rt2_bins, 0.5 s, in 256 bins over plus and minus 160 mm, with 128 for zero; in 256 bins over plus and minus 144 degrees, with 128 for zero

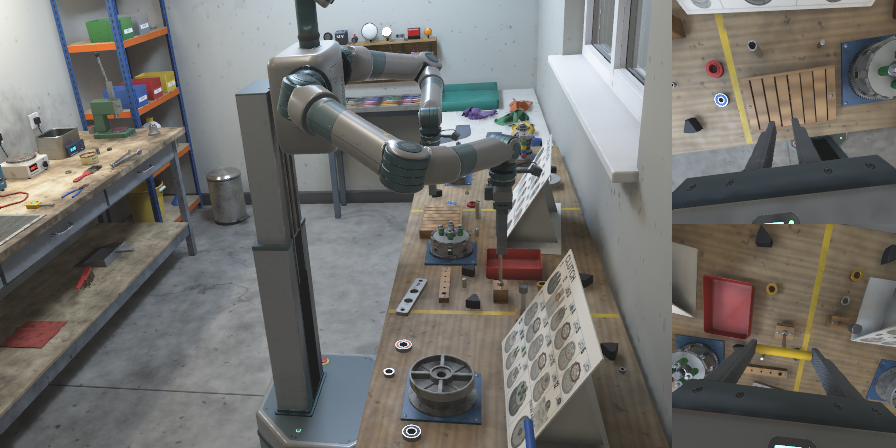R 594 -273 179, -2 1 -100, 0 -100 -1, 99. L 378 242 129, 0 0 -100, 1 -100 0, 29. Base. Camera 544 -1889 953, -22 89 -40, 98 20 -10

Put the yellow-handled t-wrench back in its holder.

0 128 128 111 128 128 128 79 128 128 128 128 128 128 196 128 128 128
